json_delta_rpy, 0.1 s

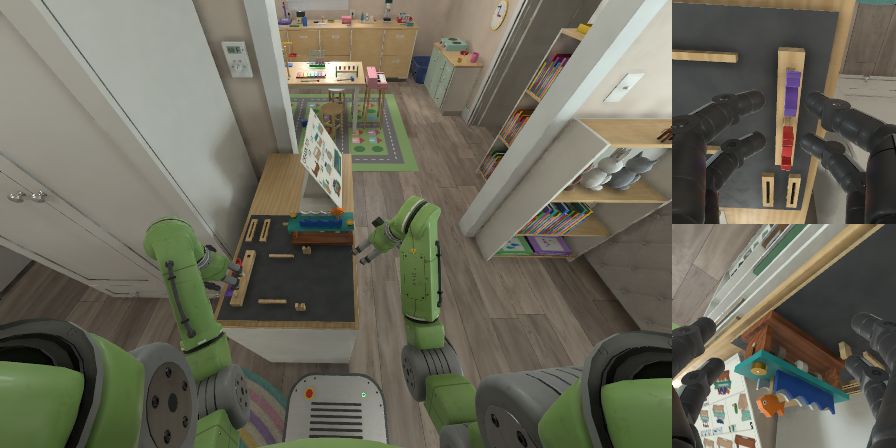R 505 -108 163, 34 25 -91, -71 70 -8, 100, tips 18 -58 147, 18 58 147, -18 58 147, -18 -58 147. L 385 317 141, 10 -1 -100, -3 100 -1, 28, tips 18 22 147, 18 -22 146, -18 -22 146, -18 22 147. Base. Camera 119 -9 749, 62 2 -78, 2 -100 -1

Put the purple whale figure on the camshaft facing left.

{"right": {"grip": 0.80}, "left": {"position": {"x": -0.2, "y": 0.6, "z": -0.4}}}
